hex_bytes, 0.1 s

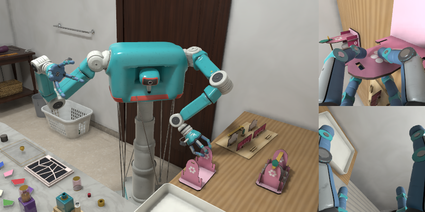R -364 371 1037, 75 7 -65, -60 -35 -72, 126, tips 0 -73 123, 72 0 123, 0 72 123, -72 0 123. L 264 747 1096, 69 57 -45, -72 61 -33, 26, tips 0 20 123, 20 0 123, 0 -20 123, -20 0 123. Base. Camera 853, 2 42 91, 100 -4 0

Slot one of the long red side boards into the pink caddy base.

8008008008008008000008008008008008008008008008008008008008157E37E9800800800CBA800800800800800800800800800800800800800800800
